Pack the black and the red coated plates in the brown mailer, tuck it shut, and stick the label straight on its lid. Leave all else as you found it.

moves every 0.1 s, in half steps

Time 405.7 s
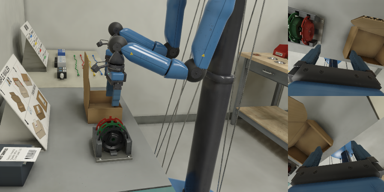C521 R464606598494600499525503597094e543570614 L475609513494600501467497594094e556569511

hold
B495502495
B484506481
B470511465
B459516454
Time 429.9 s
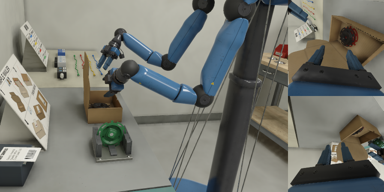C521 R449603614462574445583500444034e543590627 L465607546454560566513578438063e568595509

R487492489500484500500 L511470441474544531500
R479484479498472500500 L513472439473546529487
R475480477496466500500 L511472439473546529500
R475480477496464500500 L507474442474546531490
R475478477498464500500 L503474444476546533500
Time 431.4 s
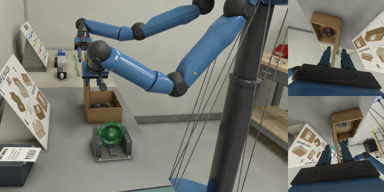C521 R430590592520569431596500528034e498550625 L454590508480569570404500472034e537579491

R497498490500498500500 L488498505498502502500
hold
R502498502
hold
hold
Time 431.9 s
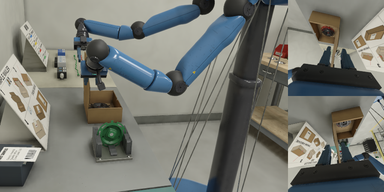C521 R430590592520569431596500528034e497548624 L453589509480569569404500472034e535578492

hold
hold
R503512488 L495512512
R507524476500500500496 L491524524500500500496
R510534465 L490534535
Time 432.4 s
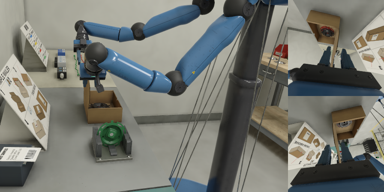C521 R430593588520569431596500528034e498550623 L452593512480569569404500472034e536579493

R512540461500500500486 L488540541500500502486
R510538461 L490538539
R508532468500500500487 L492530530500500500474
R507516484 L495516516
R504504494
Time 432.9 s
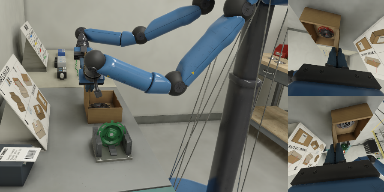C521 R432601581520570431596500528007e500554619 L450600519480569569404500472007e536580497

R502504494500500500497
R502504494500504500500 L498506506500498500497
R504506494500518500500 L500506506500482500500
R506506496502534500500 L504506508498464498500
R510506495502546500500 L507506510498454498500
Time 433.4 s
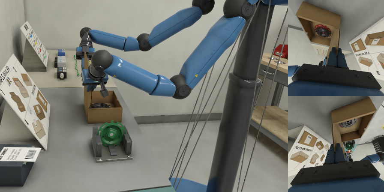C521 R433601581507570429600500510006e507563619 L450600520468570564411500455006e542584498

R512506495502552500500 L507506510498448498500
R512506493502552498500 L507506510498446498500
R512506493502552498500 L505506510498446498500
R510506491502554498500 L503506510500446498500
R510506491504554498500 L503506510500446496500
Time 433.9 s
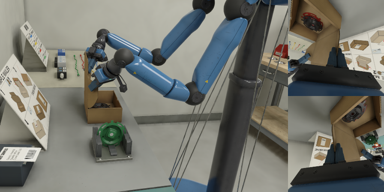C521 R436601581471571435591500459006e527582618 L452600521441570540444500417006e558592505

R509506489504552498500 L503508510498446496500
R507508490502552498500 L503508510498448496500
R507508490502552498500 L501506510500448498500
R505508490504552498500 L501506510500446498500
R505506490502552496500 L498506508500446496500
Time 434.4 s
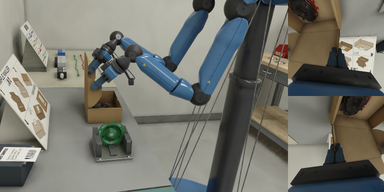C521 R438601579444571458560500420006e542590613 L453600524430571506492500400006e565594511

R503506488502552496500 L498506508500448496500
R503508488502552496500 L496508506500448496500
R503508490502552496500 L496508506502446496500
R512512493498538506500 L508510506500460506500
R526518503493516520500 L524516507495482520500
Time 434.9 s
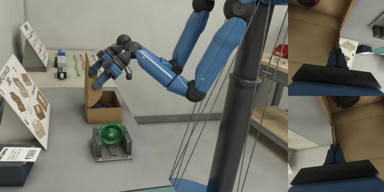C521 R440601577428568485521500402006e550592608 L454601527431568476534500406006e562593518

R536524508491502526500 L536522506493496528500
R539530510491498526500 L538528506493500528500
R534534508491498524500 L534534506495500524500
R530540508491500522500 L530536506495500522500
R528544509493500518500 L526540507497500520500
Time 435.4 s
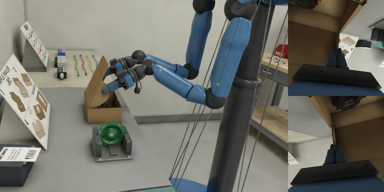C521 R450606580413544479522497402007e573597615 L464607529415544472533503406007e582597512

R524548507493500516500 L524544505497500518500
R520552507493500514500 L520548505497500516500
R516554505495498512500 L516550505497500516500
R510544503496498508500 L510538503499500510500
R502528502 L502522500
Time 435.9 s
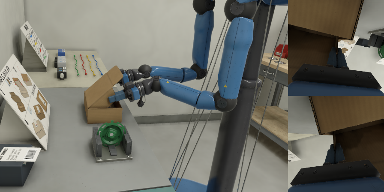C521 R456615581407529476524495403007e586597619 L470616531409529471532505405007e591597507

L496510500502500498500
hold
R498502500500500500500
hold
hold
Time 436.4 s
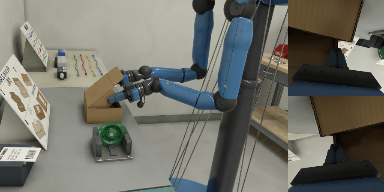C521 R455616581407529476524496403006e586597619 L469616531409529471532506405006e591597507

hold
hold
R498500500500500498515
hold
hold
hold
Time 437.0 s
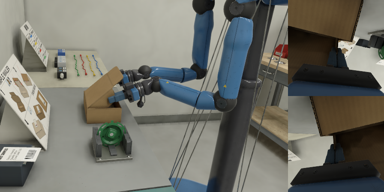C521 R455616581407529476524496403013e586597619 L469616531409530471532506405006e591597507

hold
hold
R502500500
R532492508500500496500
R569482520502500494517
R580470532505498488500
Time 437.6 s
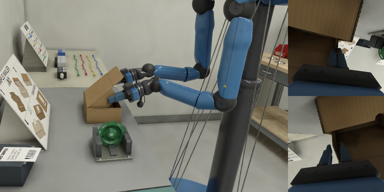C521 R463614584408532476523495403036e593596621 L469616531409530471532506405006e591597507

R570462536511496479520
R551454525513496475500
R538448508513496473518
R523436483511498475500
R510424457507498478517
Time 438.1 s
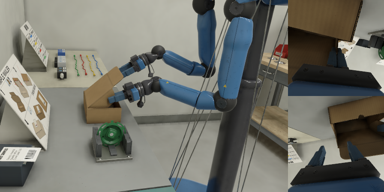C521 R477600587418553478526500403071e597595622 L469616531409530471532506405006e591597507

R505418444505500478500
R503418440505500480509
R495436436505500484500
R485462433503500488500
R474494431502500492500
